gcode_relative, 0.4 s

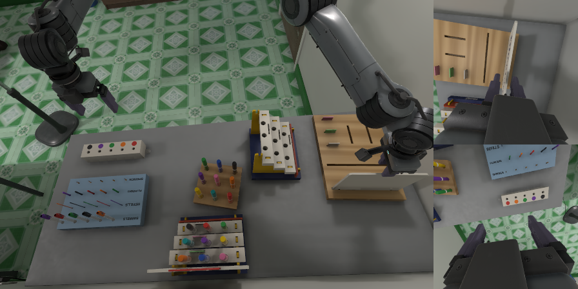R 260 -251 328, 0 0 -100, 0 -100 0, 94. L 460 566 210, 3 23 -97, 99 -11 0, 26. Base. Camera 684 143 838, -47 -7 -88, 3 99 -10

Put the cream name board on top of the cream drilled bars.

T2 G91 G1 X4.9 Y10.4 Z-5.1 A0.5 B0.1 C1.8 S25.8
